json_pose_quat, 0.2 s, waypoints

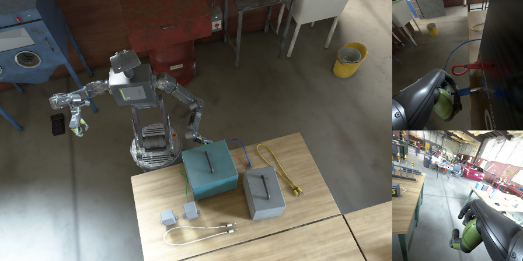R 403 -301 367, 34 24 -91, 91 -34 25, 16, tips 17 25 106, 17 68 107, 6 44 74, -10 40 66, -21 39 59. L 446 487 21, 45 9 -89, 54 -82 20, 0, tips 14 -37 106, 19 -54 109, 6 -45 62, -10 -43 55, -22 -42 51. Base. Camera 1454 428 2040, -51 -1 -86, 9 99 -6
{"right": {"position": [0.403, -0.301, 0.367], "rotation": [0.005, 0.789, 0.576, 0.214], "gripper": 0.016, "thumb": [0.017, 0.025, 0.106], "index": [0.017, 0.068, 0.107], "middle": [0.006, 0.044, 0.074], "ring": [-0.010, 0.040, 0.066], "little": [-0.021, 0.039, 0.059]}, "left": {"position": [0.446, 0.487, 0.021], "rotation": [0.030, 0.924, 0.299, 0.235], "gripper": 0.000, "thumb": [0.014, -0.037, 0.106], "index": [0.019, -0.054, 0.109], "middle": [0.006, -0.045, 0.062], "ring": [-0.010, -0.043, 0.055], "little": [-0.022, -0.042, 0.051]}, "base": [0.000, 0.000, 0.000]}

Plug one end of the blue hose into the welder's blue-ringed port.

{"right": {"rotation": [0.006, 0.789, 0.576, 0.213], "thumb": [0.017, 0.025, 0.107], "index": [0.018, 0.069, 0.108], "middle": [0.006, 0.044, 0.075]}, "left": {"position": [0.448, 0.487, 0.022], "gripper": 0.001, "thumb": [0.018, -0.047, 0.102], "index": [0.021, -0.044, 0.103], "middle": [0.006, -0.044, 0.063], "ring": [-0.010, -0.044, 0.055]}}
